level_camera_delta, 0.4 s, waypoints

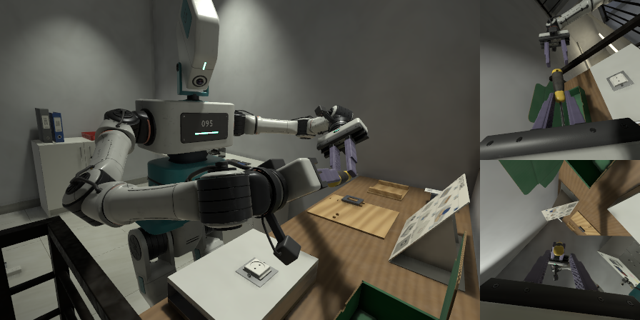R 164 142 453, 69 13 71, -63 58 51, 50. L 256 151 552, -23 49 -84, -64 57 51, 26. Base. Camera 1296, 1 23 97, 100 -4 0

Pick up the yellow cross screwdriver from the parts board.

R503498502502500499500 L497498498500500500474 B500500500
